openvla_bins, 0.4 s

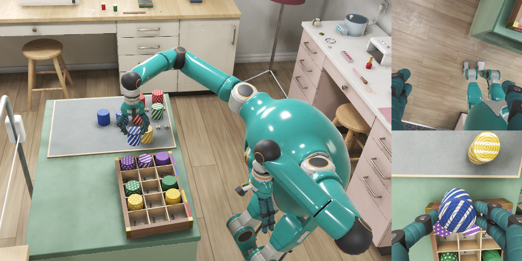R -246 0 1709, -5 77 63, 97 -12 21, 47, tips 0 -33 145, 12 32 146, -12 32 147. L 179 239 1302, -5 77 64, -43 -59 68, 126, tips 0 75 145, 12 -74 147, -12 -74 147. Base. Camera 1242, 6 -78 -63

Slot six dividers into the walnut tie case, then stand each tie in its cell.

161 170 79 128 126 126 66 128 128 128 128 128 128 128 128 128 128 128 128 128 128 128 255 128 128 128 128 128 128 128 128 128 128 128 128
